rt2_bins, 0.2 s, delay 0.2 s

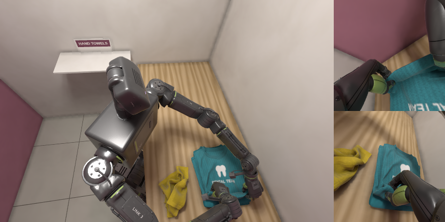R 521 -39 97, 4 -21 -98, -19 96 -21, 3, tips 14 41 123, 18 60 126, 3 58 125, -13 54 121, -28 54 109. L 686 52 98, 11 4 -99, -70 71 -5, 4, tips 19 -41 124, 21 -62 127, 4 -57 126, -13 -51 122, -28 -51 109. Base. Camera 279 -259 1020, -18 54 -82, 91 41 7

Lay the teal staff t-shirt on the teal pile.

0 129 126 123 128 128 128 254 128 128 128 128 128 128 128 128 128 128 128 128 128 128 128 129 127 124 130 126 127 255 128 128 128 128 128 128 128 128 128 128 128 128 128 128 128 128 128 128
